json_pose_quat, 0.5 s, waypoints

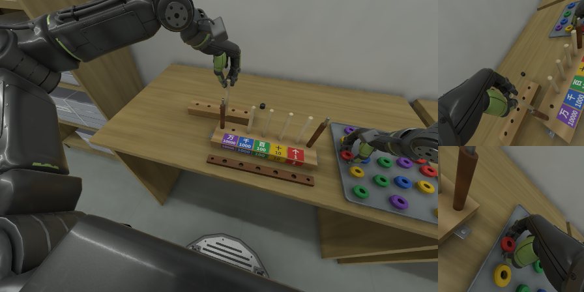R 487 -291 820, 2 -1 -100, 100 9 2, 29, tips 15 25 124, 24 69 125, 6 68 125, -10 40 63, -21 39 57. L 512 122 985, 8 -6 -100, -83 55 -10, 1, tips 15 -38 123, 24 -57 125, 6 -50 124, -10 -42 56, -22 -41 51. Base. Camera 94 21 1224, 60 18 -78, 29 -96 0
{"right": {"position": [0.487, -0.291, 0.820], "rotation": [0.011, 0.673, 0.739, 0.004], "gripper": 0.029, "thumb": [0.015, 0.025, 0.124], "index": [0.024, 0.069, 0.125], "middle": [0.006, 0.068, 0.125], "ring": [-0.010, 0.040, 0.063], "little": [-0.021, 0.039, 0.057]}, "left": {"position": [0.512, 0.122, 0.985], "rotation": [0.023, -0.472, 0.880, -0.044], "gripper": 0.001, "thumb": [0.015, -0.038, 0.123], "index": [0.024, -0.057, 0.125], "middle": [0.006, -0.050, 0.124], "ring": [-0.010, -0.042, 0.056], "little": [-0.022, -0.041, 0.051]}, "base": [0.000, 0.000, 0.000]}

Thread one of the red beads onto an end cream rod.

{"right": {"gripper": 0.014, "thumb": [0.015, 0.034, 0.122], "index": [0.023, 0.064, 0.124], "middle": [0.006, 0.062, 0.123], "ring": [-0.009, 0.041, 0.057], "little": [-0.021, 0.041, 0.053]}, "left": {"position": [0.475, 0.085, 0.977], "rotation": [0.022, -0.465, 0.884, -0.044], "gripper": 0.000, "thumb": [0.017, -0.049, 0.120], "index": [0.022, -0.047, 0.123], "middle": [0.006, -0.049, 0.124], "ring": [-0.010, -0.043, 0.055]}}
